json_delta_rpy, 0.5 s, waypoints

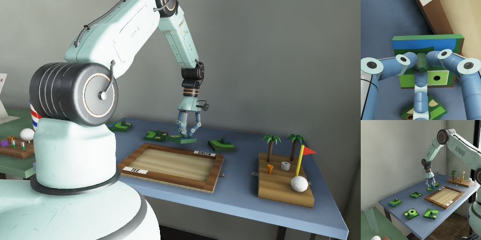R 445 -229 70, -21 7 -98, -20 97 11, 13, tips 0 -13 145, 13 8 146, -13 8 146. Base. Camera -491 -199 410, 96 0 -29, 1 -100 4

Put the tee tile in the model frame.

{"arm": {"position": {"x": -55.5, "y": 44.6, "z": 43.4}, "rotation": {"roll": 0.1, "pitch": -4.7, "yaw": 10.9}, "grip": 0.15, "thumb": {"thumb_x": 0.0, "thumb_y": 25.5, "thumb_z": -16.8}, "index": {"index_x": -32.4, "index_y": -19.0, "index_z": -27.4}, "middle": {"middle_x": 32.0, "middle_y": -18.1, "middle_z": -26.0}}, "base": {"forward": -0.1, "left": -0.2, "turn_left": 0.0}}
